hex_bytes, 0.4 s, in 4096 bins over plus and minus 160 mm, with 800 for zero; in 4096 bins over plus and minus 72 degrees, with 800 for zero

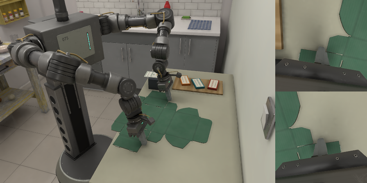R -8 720 711, 24 97 -11, -42 -1 -91, 0. L 147 718 1049, 24 96 -11, -42 0 -91, 0. Base. Camera 734, -3 53 85, 100 5 0

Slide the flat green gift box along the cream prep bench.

7608227D782C80178AFFF5E981876881B7FD77DFFF800800800
